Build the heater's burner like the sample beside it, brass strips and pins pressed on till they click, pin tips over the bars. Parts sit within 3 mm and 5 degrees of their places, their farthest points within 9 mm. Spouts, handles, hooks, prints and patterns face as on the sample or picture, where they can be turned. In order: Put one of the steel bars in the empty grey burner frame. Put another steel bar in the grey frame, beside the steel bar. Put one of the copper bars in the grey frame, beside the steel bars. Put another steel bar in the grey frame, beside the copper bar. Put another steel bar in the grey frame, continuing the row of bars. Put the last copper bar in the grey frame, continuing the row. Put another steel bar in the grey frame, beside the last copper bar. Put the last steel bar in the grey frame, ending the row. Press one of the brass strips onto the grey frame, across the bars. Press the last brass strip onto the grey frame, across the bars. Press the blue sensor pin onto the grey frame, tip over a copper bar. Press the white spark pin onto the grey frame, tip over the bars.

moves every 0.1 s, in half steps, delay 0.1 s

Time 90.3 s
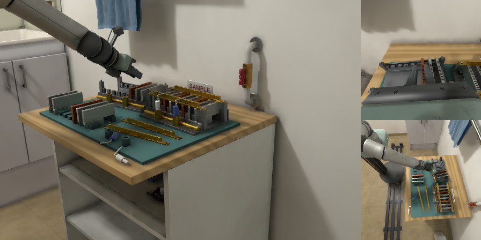C520 R460575568552558563577501436017e369489484

R396502462488516514500
R389504458491514511500
R387502459493510507500
R387500462
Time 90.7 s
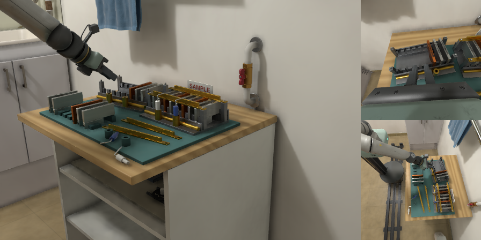C520 R437575560553567552569501428017e357481473

R393502465500500497500
R401506468503498494500
R421514475503496494500
R443526482504496496500
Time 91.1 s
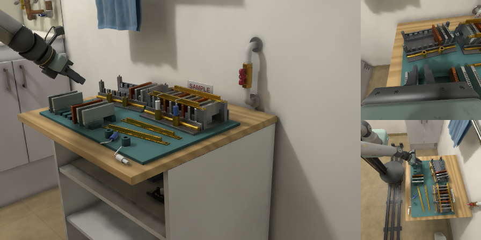C520 R415576552555566552569500427017e345489454

R467536490
R486540496
R499538501500500500500
R501532499
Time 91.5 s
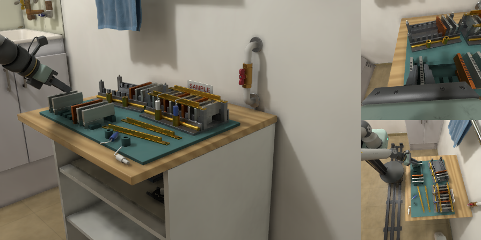C520 R408583551555564553570500428017e345501447

R500522500
hold
hold
hold
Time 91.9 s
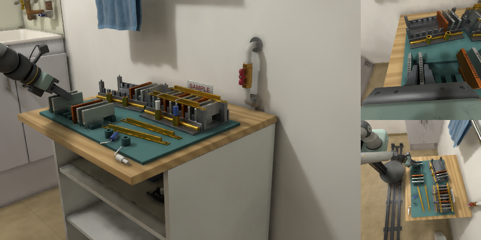C520 R409587551555564553570500428017e346504447

hold
R500500500500500500483
hold
hold
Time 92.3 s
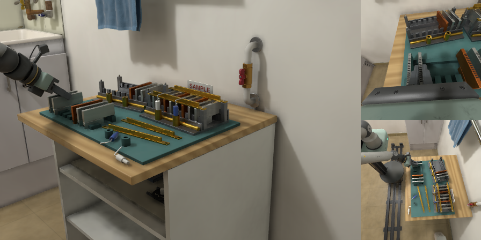C520 R409587551555564553570500428008e346504447

hold
R500498500
R500486500
R501472501
R510460505500496500500
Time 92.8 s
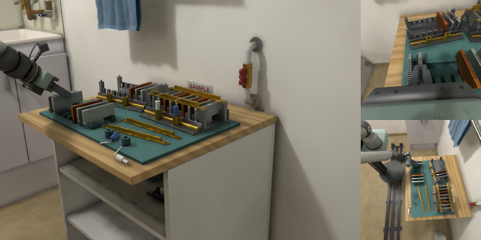C520 R409584551555564553569500428008e345500448

R522454512501492501500e497442527
R550460528506484503500e518444546
R577470541507476505500e542440576
R594478547507474505500
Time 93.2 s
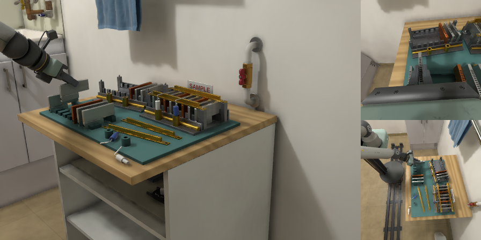C520 R419576556547564561577504437008e350487458

R599480550507478502500
R601482549503488500500
R602484548499496499500e552486599
R600486545494504497500
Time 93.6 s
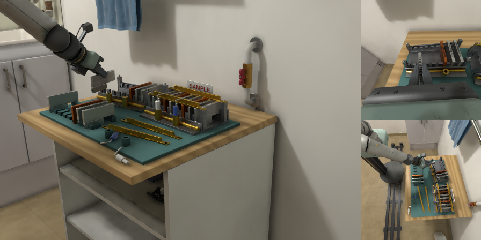C520 R441572567539562568584506446008e362480483

R594492539493512495500
R579502531495512494500
R560514521495510494500
R533522510
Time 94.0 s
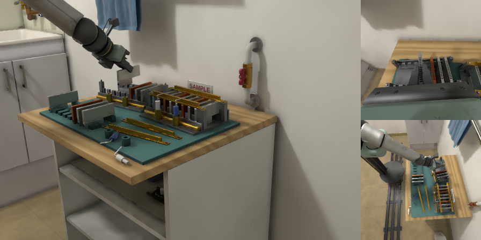C520 R459572574546564562580500440008e370482498

R511522503
R500514500500502500500
hold
hold
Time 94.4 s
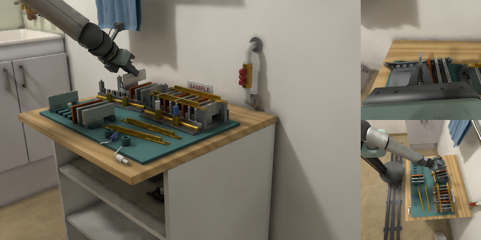C520 R460575575547564561579500439008e372484498

hold
R501508499
R503516497499500501500
R501524499
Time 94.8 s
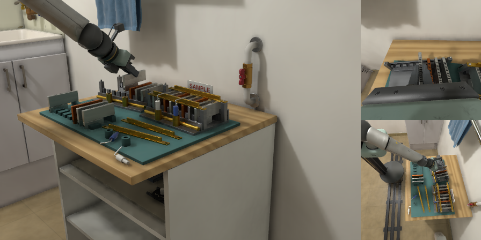C520 R461576574547564560579500439008e372485498

R500528500
R501530499
R500528500
R500524500
